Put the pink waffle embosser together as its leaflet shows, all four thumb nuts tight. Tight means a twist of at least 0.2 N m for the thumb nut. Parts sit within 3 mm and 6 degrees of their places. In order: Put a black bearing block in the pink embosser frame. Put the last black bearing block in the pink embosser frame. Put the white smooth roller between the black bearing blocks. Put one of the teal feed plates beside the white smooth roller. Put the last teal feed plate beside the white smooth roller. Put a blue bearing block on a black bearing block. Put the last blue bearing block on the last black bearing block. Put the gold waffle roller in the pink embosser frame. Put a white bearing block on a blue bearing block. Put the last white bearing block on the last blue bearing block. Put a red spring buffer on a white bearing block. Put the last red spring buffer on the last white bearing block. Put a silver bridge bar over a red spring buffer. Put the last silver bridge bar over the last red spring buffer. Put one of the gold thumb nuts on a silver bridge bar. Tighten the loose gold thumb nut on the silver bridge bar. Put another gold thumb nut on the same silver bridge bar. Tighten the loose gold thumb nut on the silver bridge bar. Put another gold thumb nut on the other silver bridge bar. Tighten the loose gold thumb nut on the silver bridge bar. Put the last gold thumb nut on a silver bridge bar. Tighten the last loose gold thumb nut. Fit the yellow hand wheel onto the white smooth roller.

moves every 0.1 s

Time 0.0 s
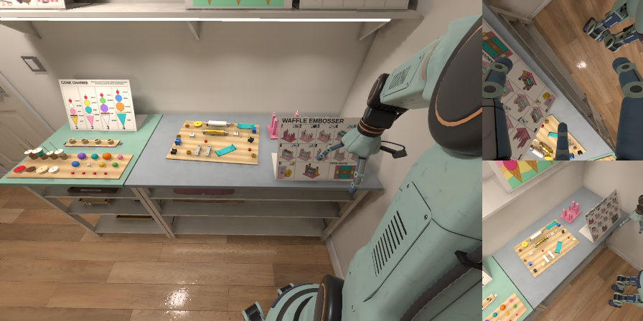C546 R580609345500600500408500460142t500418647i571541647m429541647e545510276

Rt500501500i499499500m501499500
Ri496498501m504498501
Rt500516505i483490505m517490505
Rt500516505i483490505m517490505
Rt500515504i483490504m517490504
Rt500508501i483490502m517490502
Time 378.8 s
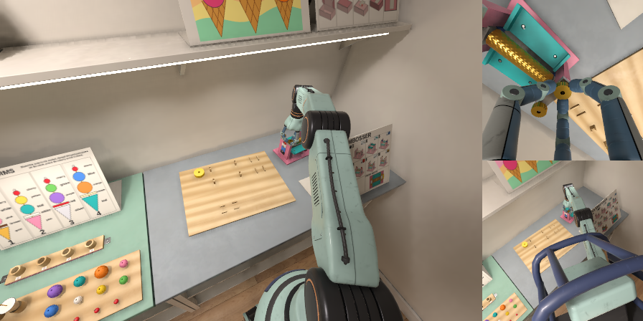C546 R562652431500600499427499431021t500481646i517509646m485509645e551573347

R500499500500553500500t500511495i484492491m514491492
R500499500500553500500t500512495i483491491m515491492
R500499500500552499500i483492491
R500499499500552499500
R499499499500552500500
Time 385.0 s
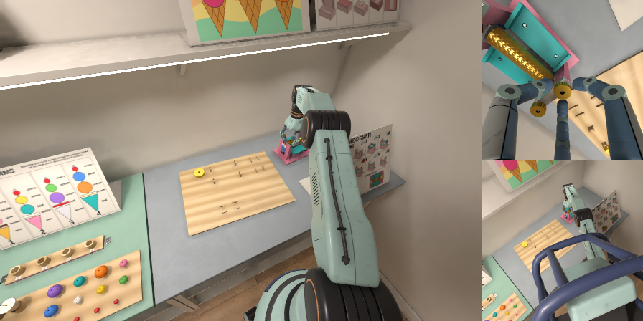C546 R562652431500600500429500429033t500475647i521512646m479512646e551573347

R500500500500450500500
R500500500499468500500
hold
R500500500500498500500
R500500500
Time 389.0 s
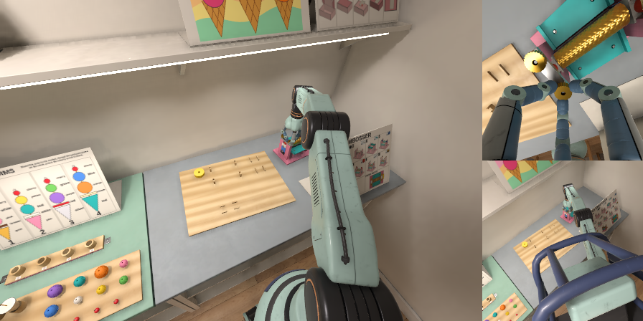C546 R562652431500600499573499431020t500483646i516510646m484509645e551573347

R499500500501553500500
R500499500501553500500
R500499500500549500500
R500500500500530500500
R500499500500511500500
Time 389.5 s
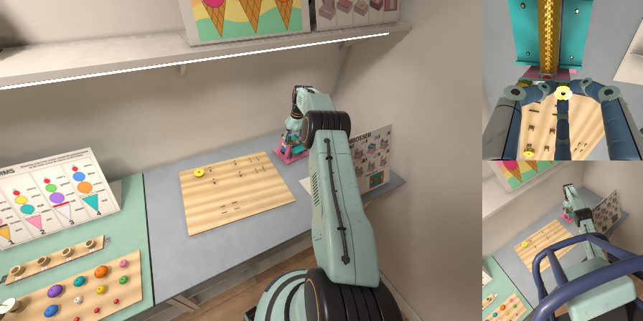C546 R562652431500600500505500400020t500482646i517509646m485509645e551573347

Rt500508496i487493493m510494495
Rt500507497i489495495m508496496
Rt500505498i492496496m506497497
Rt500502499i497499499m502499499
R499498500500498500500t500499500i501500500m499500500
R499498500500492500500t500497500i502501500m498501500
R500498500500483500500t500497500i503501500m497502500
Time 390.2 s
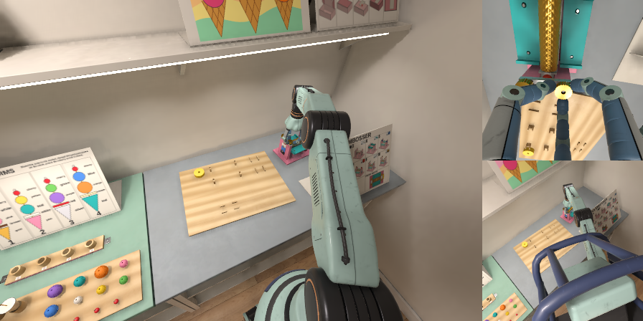C546 R562652431500600500509500400025t500480646i519511646m483510646e551573347

R500499500500469500500
R500501500500457500500m499501500
R500501500500451500500t500498500i501501500m498501500
R500501500500450500500t500498500m498501501
R500500500500450500500t500498500
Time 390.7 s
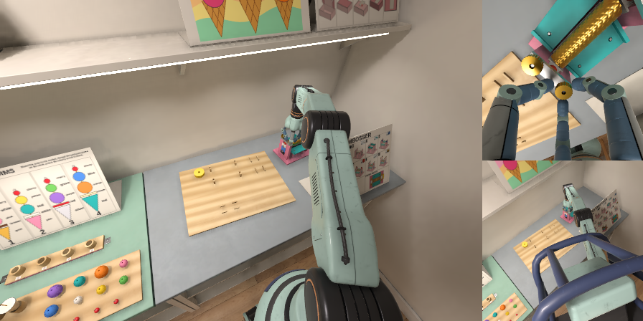C546 R562652431500600500576500435031t500477646i521512646m480512646e551573347

R500500500500449500500t500498501m498501501
R500500500500450500500i501501500
R500501500499450500500
R500501499499450500500
R500501500500450501500
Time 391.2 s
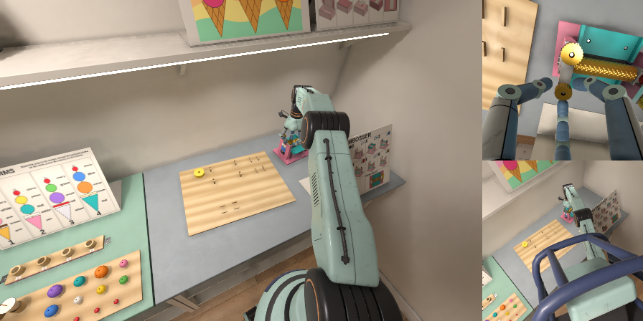C546 R562652431500600499597500524034t500475647i522513646m479513646e551573347

R501500500500450501500
R501500500500450500500
R500500500500450500500
R499500500500450500500
R500501500500450500500
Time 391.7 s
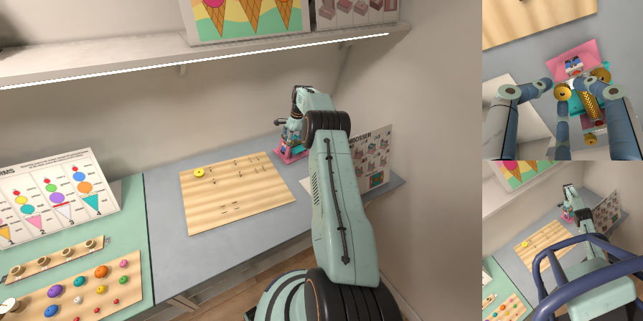C546 R562652431500600500536500593034t500475647i522513646m479513646e551573347

R500501500499450500500
R500501500499450500500
R500500500500449500500
R500500500500450500500
R500500500500454500500
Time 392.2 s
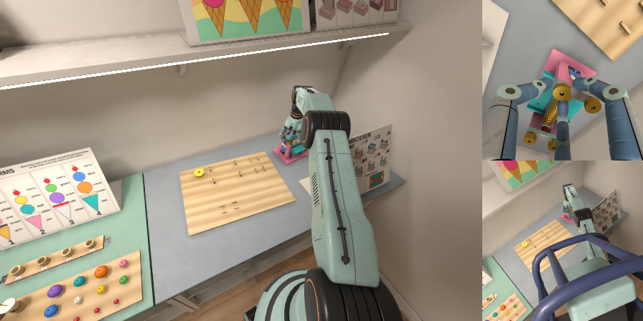C546 R562652431500600500445500584034t500475647i522513646m479513646e551573347

R500501500500471500500
R500500500500490500500
hold
hold
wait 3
R500501499
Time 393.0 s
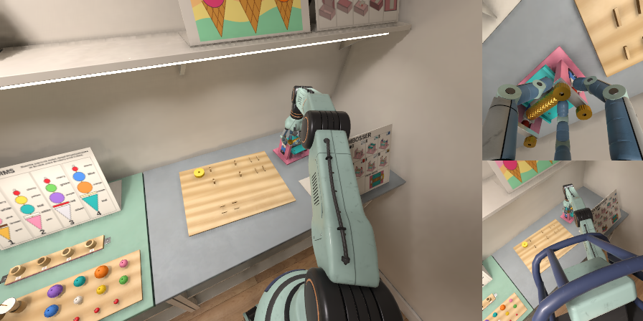C546 R562652431500600500426500567034t500475647i522513646m479513646e551573347

hold
R500500500
hold
hold
Rt500506499i492495500m504497500
hold
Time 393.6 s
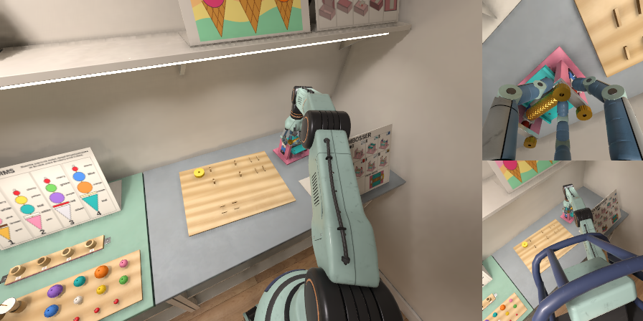C546 R562653431500600500426500567029t500478646i519511647m480512647e551573347

Rt500505500i496498500
Rt500504500i496498500m502499500
Rt500508496i489494494m512494494
Rt500517491i477487486m523487486
Rt500522487i471483479m530484479
Ri473484480m528486482
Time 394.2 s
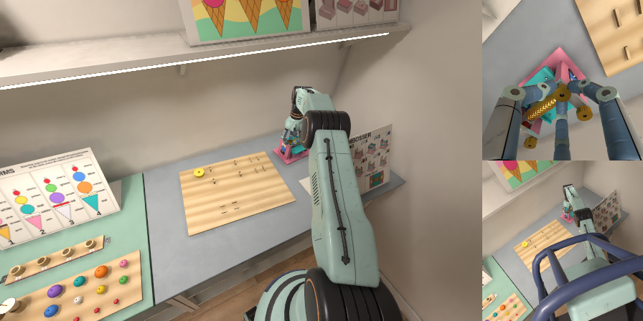C546 R562653431500600500426500567019t500482645i514508646m483508645e551573347

R500499500500510500500i473484480
R500499500500530500500m528487482
R500499500500543500500t500521488i472485479
R500499500500547500500
R500499500500548500500
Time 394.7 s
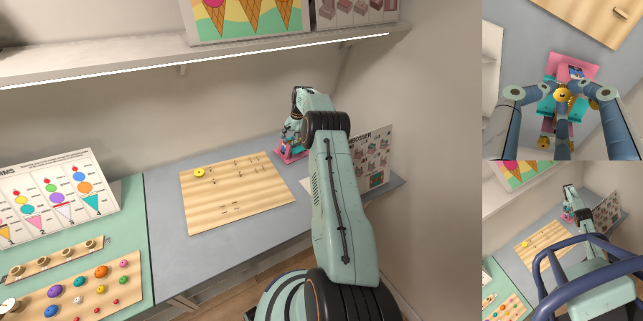C546 R562653431500600499482501598019t500482645i516507646m484509645e551573347

R500499500500548500500
R500499500500547500500i469488478m527484481
R499499500500549499500
R499499501500548499500i466495479m524479481
R500499501501548500500i467498480m522476481
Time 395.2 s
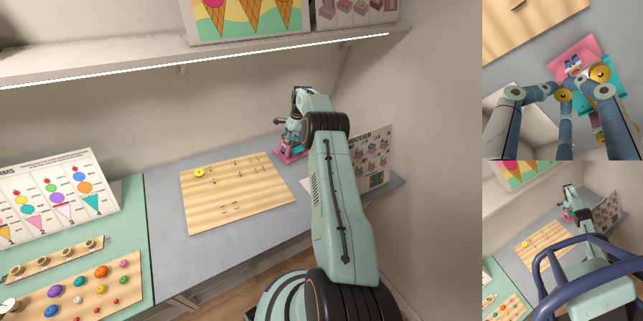C546 R562653431500600499566501575018t500484644i516500644m487514645e551574347

R500499500501548500500
R500499500500548500500i466498480m523475480
R501499499500548500500
R501499499500548500500i466498480
R500499498500544500500
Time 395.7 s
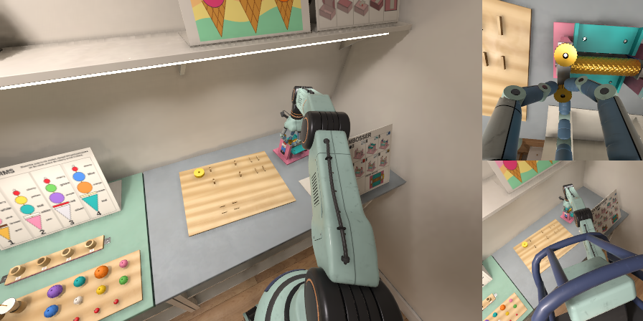C546 R562653431500600500600500503018t500484644i516502645m485512646e551574347

R500499498500536500500i465499479m524475479
R500499498500527500500
R500499498500519500500t501519489i465500479m523474479
R500499498500514500500
R499499498500509500500
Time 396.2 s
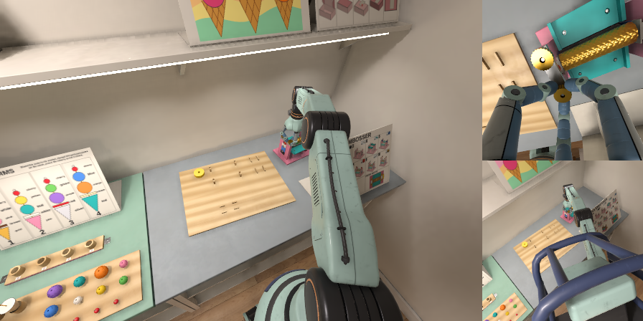C546 R562653431500600500590500456018t500484644i515503645m485512646e551573346

R499499498499506500500t501519489i464501479m523473479
hold
hold
hold
R499499497500502500500t501519489i464501479m524473478
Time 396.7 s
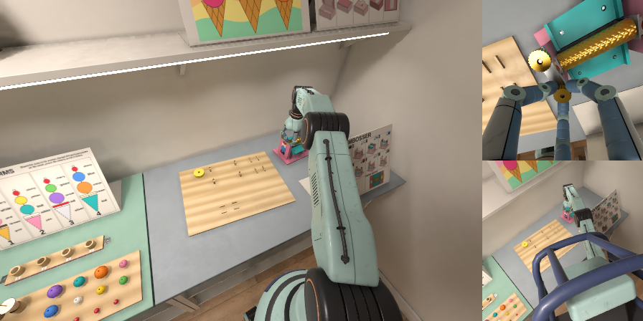C546 R562653431500600499588500452018t500484645i515505645m483511646e551574347

R499499497500505500500
R499499497500506500500
R498499497500506500500
R498499498500505500500t501522487i478486483m526476477
R502500500500505500500t501521488i502481497m523493486
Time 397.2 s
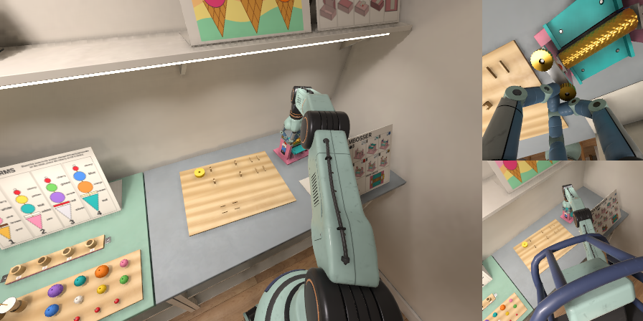C546 R561653431500600500582500443013t500488643i485509630m491490637e552573347

Rt500516492i507486503m519504493
Rt500514494i507489504m517505496
Rt500497502i519499513m499516507
Rt500502498i513496508m505512502
R505501500t500505497i509497506m506508500
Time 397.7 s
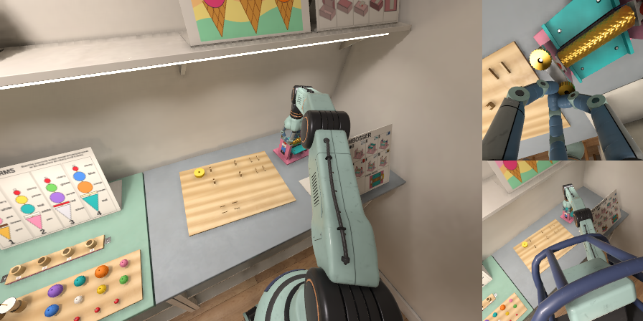C546 R561652431499600500581500442009t500485645i491504636m490492640e551573347

Rt500503498i512500507m503510501
R504502501t500494500i522506509m494515504
R504501500t500489501i529511511m487519506
Rt500489501i531512511m487518506
Rt500492501i530513509m489514504
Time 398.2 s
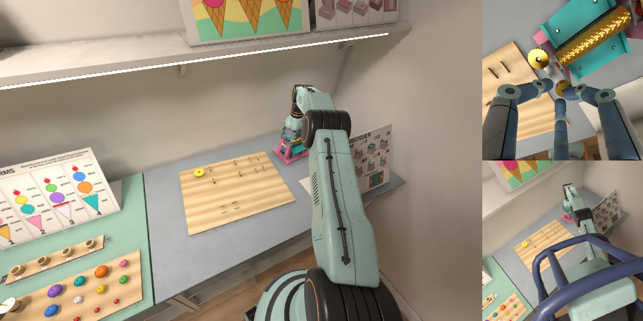C546 R562651431499600500581500442023t500475646i506507639m478509646e551572347

Ri531512509m496507502
Ri532512509m499503500
Ri532512509m501500500
R502505501i531512508
R502498501i520508506
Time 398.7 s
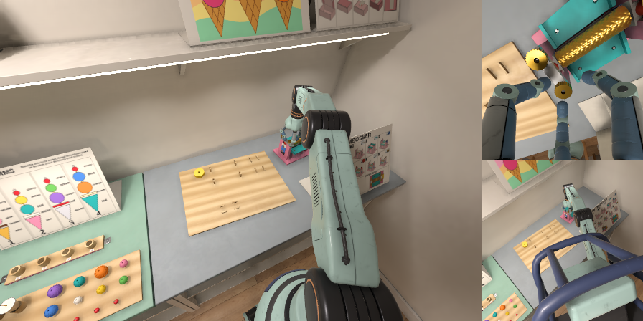C546 R562652430500600499581500442050t500473646i540520649m476513647e551573346

R500484501500500500500i492497499
R499482499i483494498
R500488499i484494497
R501495500
hold
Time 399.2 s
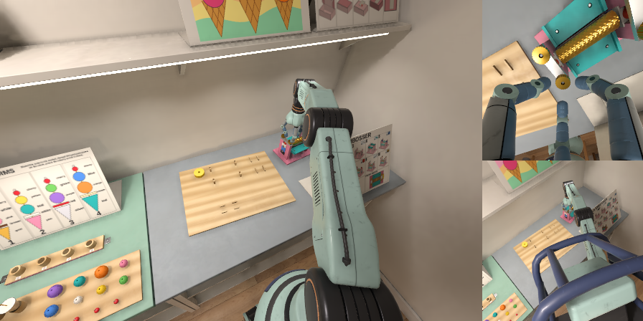C546 R562645431500600500581500442039t500473646i525514647m476513647e551570346

hold
R499500500
hold
Rt500501500i510506500m490506500
Ri511507500
Ri512507500m489507500
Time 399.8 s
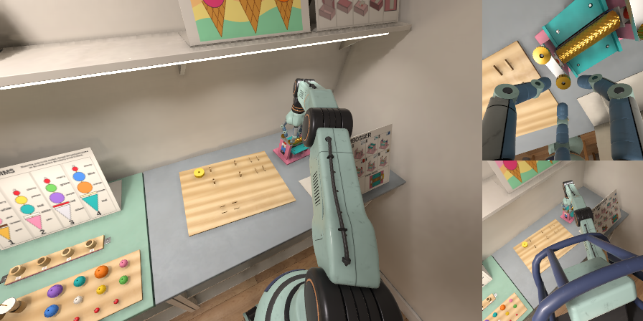C546 R562645431500600500581500442048t500473646i530517647m470517647e551571346

Ri510506500m489507500
hold
hold
hold
hold
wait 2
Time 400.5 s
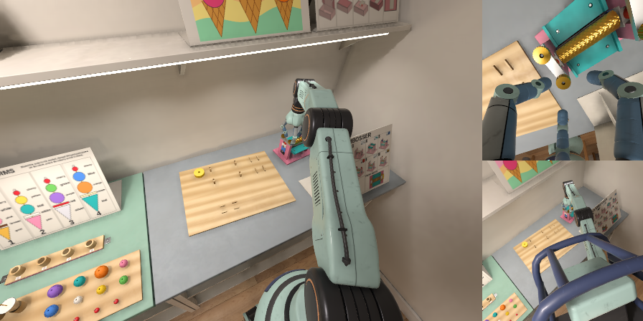C546 R562645431500600500581500442064t500473646i540523647m459524647e551571346

R489493497499495505500
R475486494499490510500
R460485491500487513500
R448488488500486514500
R443492486499487514500
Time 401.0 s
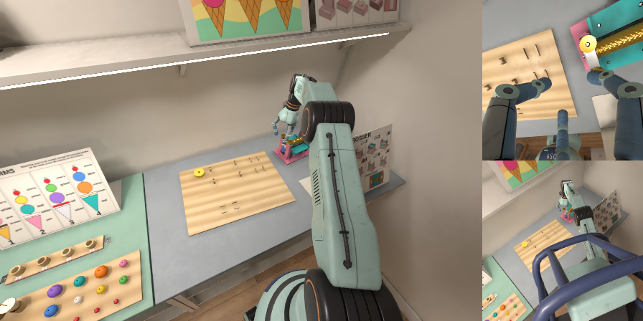C546 R545640427483598498589515457064t500474646i540523647m459524647e548564344

R442495486499488513500
R441497487500489513500
R442497487501490513500
R440499486501490513500
R440500486501491512500
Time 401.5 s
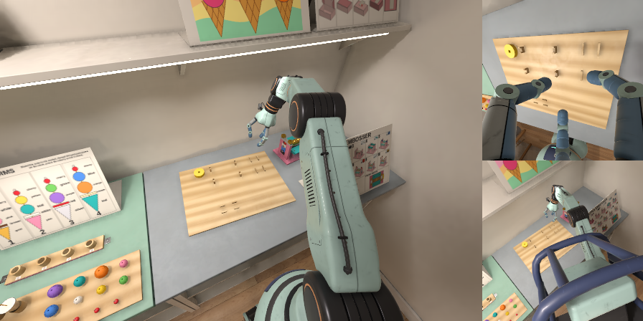C546 R516638420463593493591534475064t500474646i540523647m459524647e538558341

R442502486501492512500
R441503486501492513500
R442505487501492512500
R442506486502493512500
R441509486502493513500
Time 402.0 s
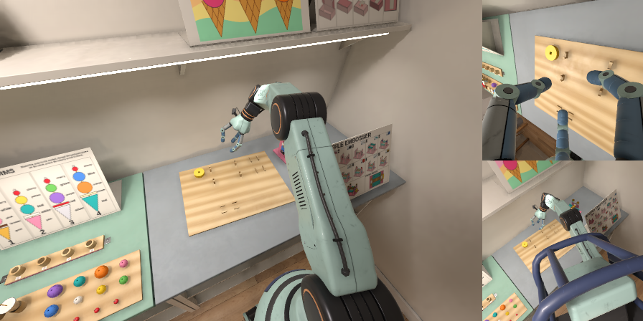C546 R480639412444582488583555491064t500474646i540523647m459524647e527558340

R442511486502493513500
R443515487503494514500
R445520487504494514500
R451529488504495514500
R458537490504495514500
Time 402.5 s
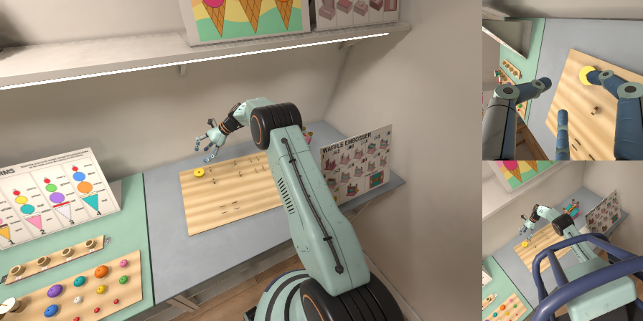C546 R449648405427567485567574504064t500474646i540523647m459524647e516567341

R473541494504497512500
R486541497503498510500
R495531498502499506500
R499522499501500503500
R500511500
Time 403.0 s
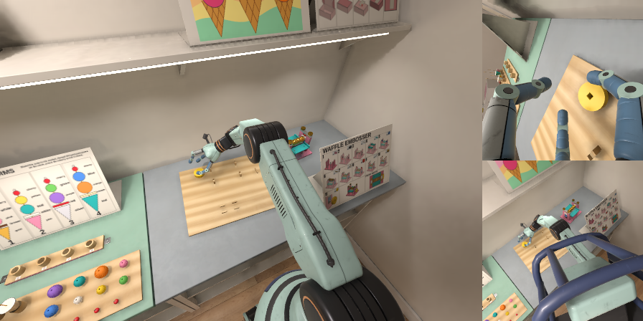C546 R441665403419557484556582510064t500474646i540523647m459524647e513582345

hold
hold
hold
R501500500
hold
R501500501
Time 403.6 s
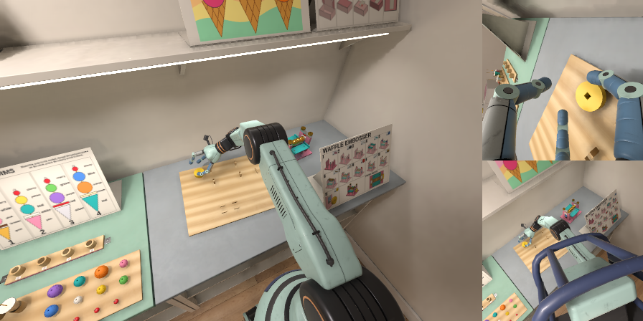C546 R441667403419556485555583510064t500474646i540523647m459524647e513583345

hold
hold
hold
R499508499
R499516498500500501500
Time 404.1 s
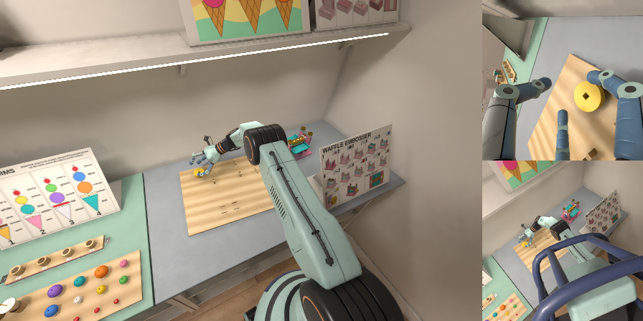C546 R441669403419556485555583510064t500474646i540523647m459524647e513584345

R499520499
R500519500
R500516500
R500511500
R500505500
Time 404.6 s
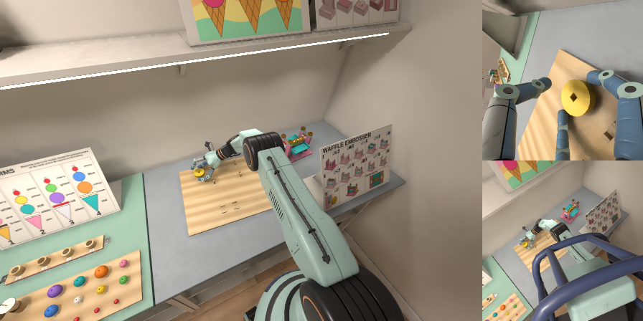C546 R441677403418555485555583510064t500474646i540523647m459524647e513591346

hold
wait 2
Ri494496501m507496500
Ri495497501m506497501
Ri495497501m506497501
Ri494497501m506497501
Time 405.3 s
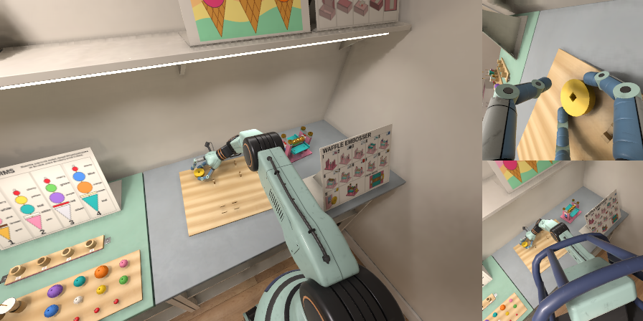C546 R441677403418556485555583510056t500474646i536521647m465521648e513591346

Ri494497500m506496500
Ri493496500m507496500
Ri493496500m507496500
Ri493497500m508497500
hold
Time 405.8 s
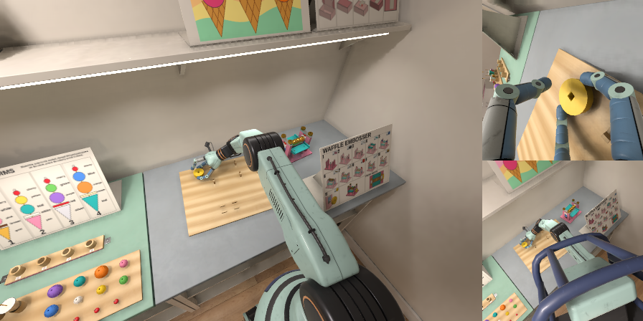C546 R441677403418556485555583510051t500474646i533517649m467517649e513591346

Ri493499499m507498499
hold
hold
R500493500
R500484500
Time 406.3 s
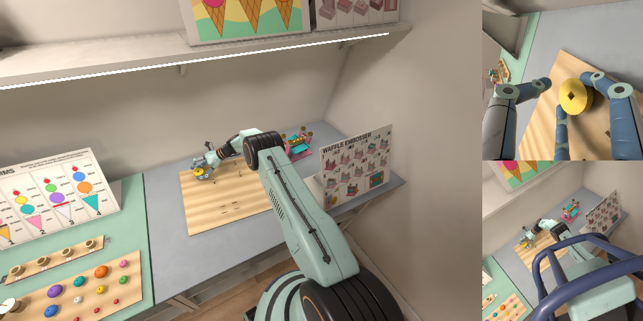C546 R441676403418556485555583510051t500474646i533517649m467517649e513590346

R500475500
R500472500
R500475500
R500484500
R500492500
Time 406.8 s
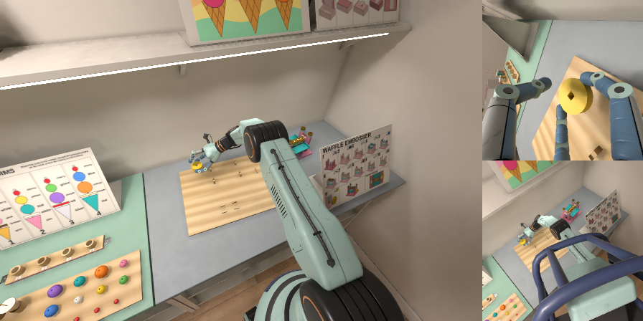C546 R441664403418556485555583510051t500474646i533517649m467517649e514580345

hold
hold
hold
R502486501508494501500
R505472502518488502500
R511467503525483502500
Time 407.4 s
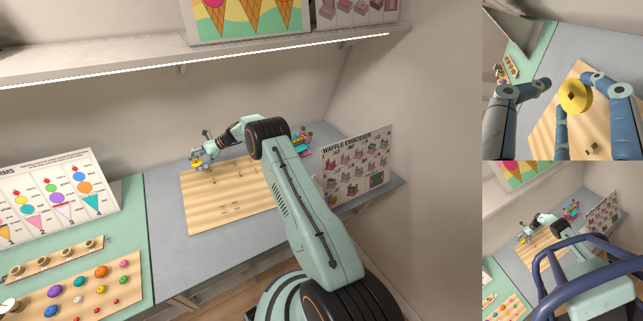C546 R442658403419556485552582525051t500474646i533517649m467517649e514575344

R515470503529480503500
R518475504530479503500
R520479505530478503500
R520483505530477503500
R521487505530477502500
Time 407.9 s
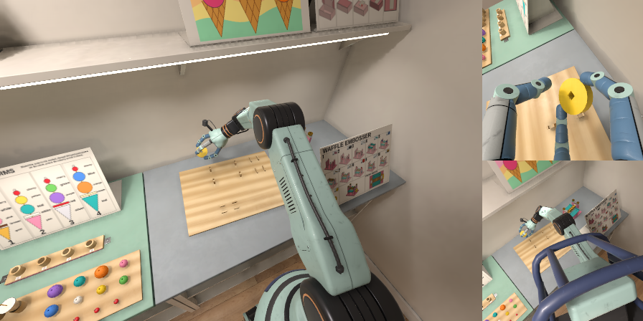C546 R452645406422561487526552581051t500474646i533517649m467517649e519564341

R522489505530477502500
R523490505530476502500
R524492505529476502500
R524493505529476502500
R523495506529476502500
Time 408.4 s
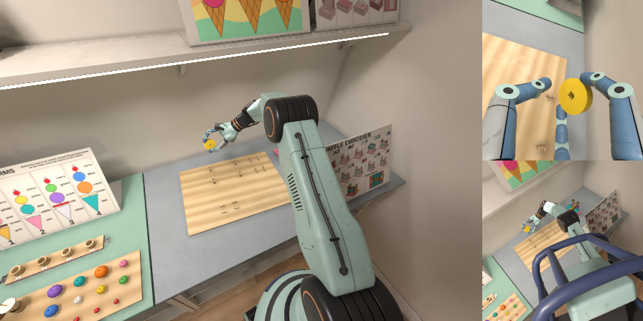C546 R463640408425565488488505599051t500474646i533517649m467517649e525559340

R522495506529475501500
R522496505528475501500
R522496504528475501500
R521498504528474501500
R520498505528474500500
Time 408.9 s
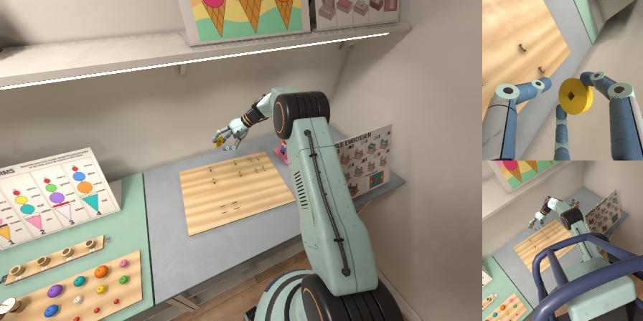C546 R477638411429569490444451567051t500474646i533517649m467516649e530557340

R518499505528474500500
R517499504528473500500
R516500503527473500500
R514500503527473500500
R511501502526473500500
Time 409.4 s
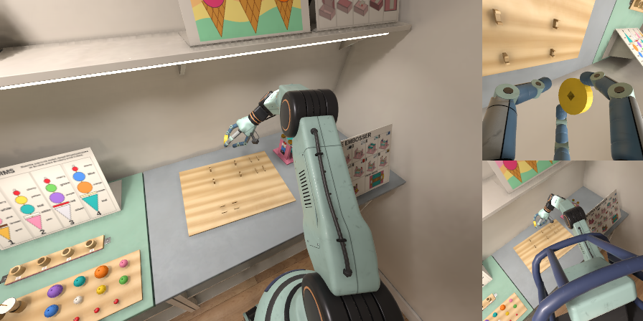C546 R486638413433574493426433501051t500474646i533517649m467516649e534555339

R509502502525473499500
R506503501522475499500
R504503501519479499500
R502502500513485499500
R500501500508491499500
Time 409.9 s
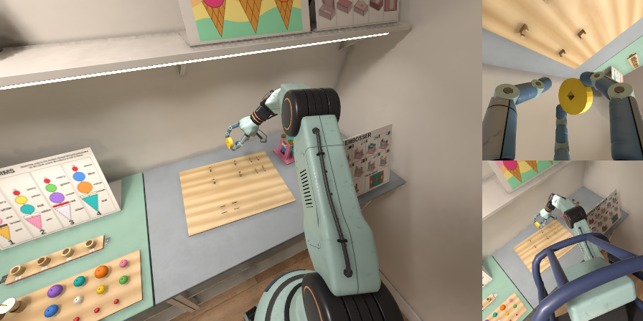C546 R489639413437577494436444447051t500474646i533517649m467516649e534555339

hold
hold
R500500500500500500500
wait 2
B500498500
B500496500
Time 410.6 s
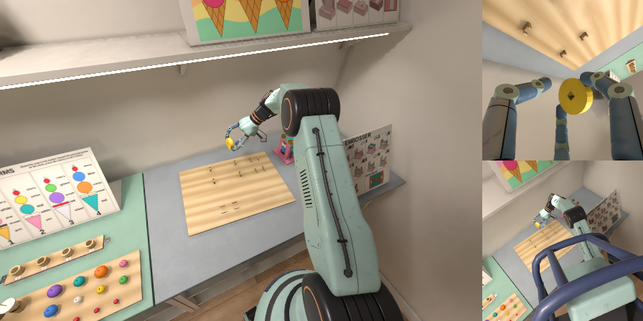C546 R489640414437578495438446443051t500474646i533517649m467516649e534555339

B500493500
B500491500
B500488500
B500486500
B500483500
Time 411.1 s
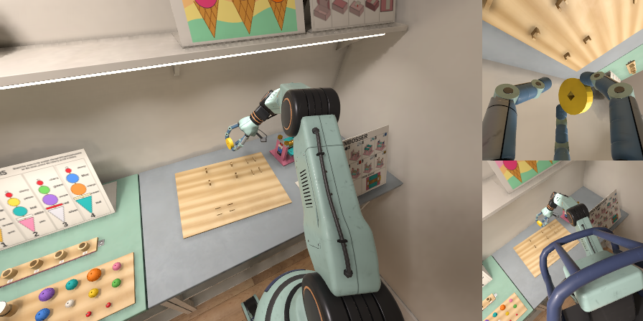C546 R489640414437578495438446443051t500474646i533517649m467516649e533555338

B500481500
B500478500
B500477500
B500474501
B500472501
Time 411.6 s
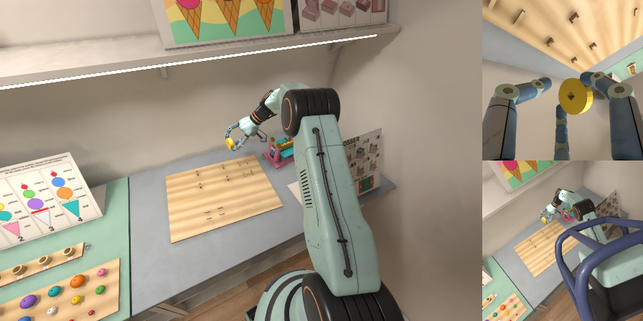C546 R489640414437578495438446443051t500474646i533517649m467516649e533555338

B500470500
B500469500
B499467500
B499465500
B500464500
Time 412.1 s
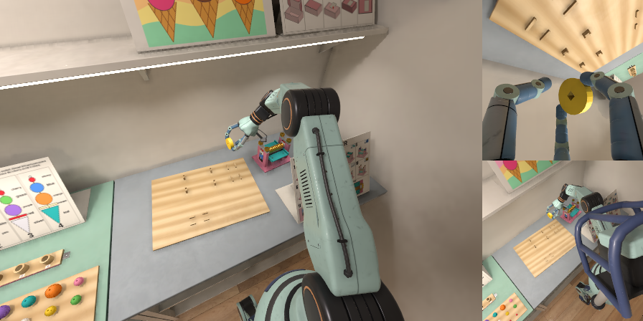C546 R489639414437578495438446443051t500474646i533517649m467516649e532555338

B500463500
B500462500
B500461501
B500461501
R501500500 B500461500
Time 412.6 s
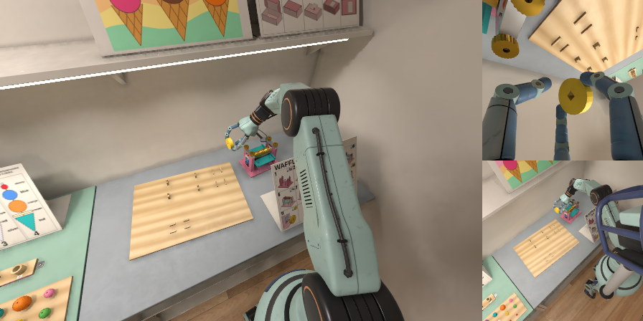C546 R489640414437578495438446443051t500474646i533517649m467516649e534555339

B500460500
B500460500
B500460500
B500461500
B500461501
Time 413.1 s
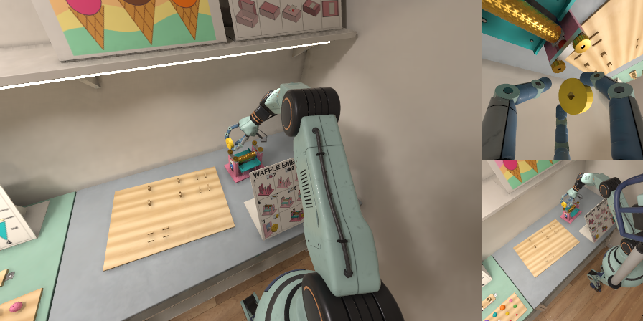C546 R489640413437578495438446443051t500474646i533517649m467516649e532555338

B499462501
B499462500
B500463500
B500465500
B500466500
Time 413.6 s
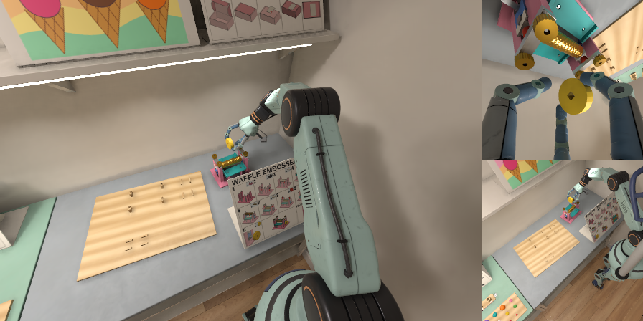C546 R489640413437578495438446443051t500474646i533517649m467516649e532555338

B500468500
B500469501
B500471500
B500473500
B500475500
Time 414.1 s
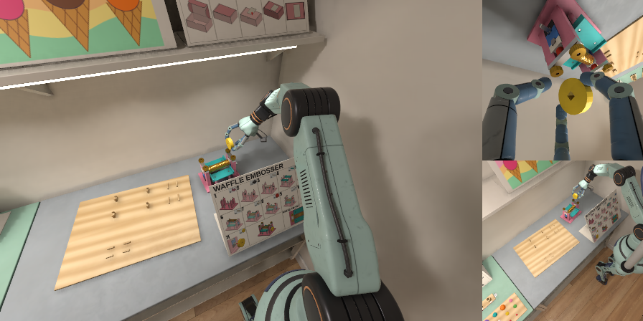C546 R489640413437578495438446443051t500474646i533517649m467516649e534555339

B500477500
B500479500
B500481500
B500484501
B500487500
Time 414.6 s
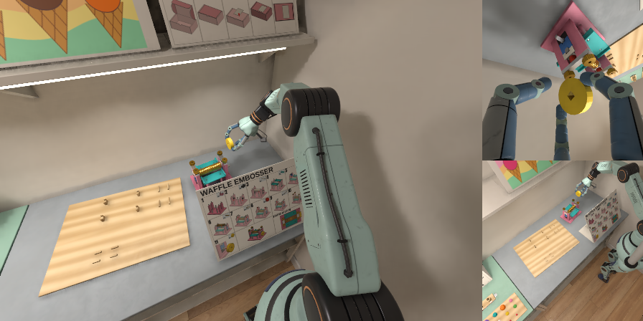C546 R489640413437578495438446443051t500474646i533517649m467516649e533555338

B500489500
B500492500
B500494500
hold
hold
